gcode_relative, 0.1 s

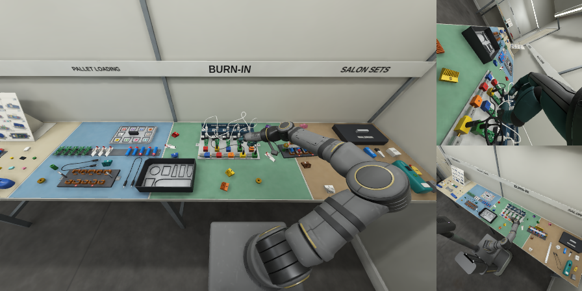R 519 24 154, 35 21 -91, 13 95 27, 9, tips 15 24 91, 14 55 91, 5 36 62. Base. Head 0 48. Camera 18 158 698, 67 0 -74, 0 -100 0

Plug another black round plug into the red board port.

G91 G1 X1.7 Y7.3 Z2.8 A0.7 B4.0 C-0.8 S9.4
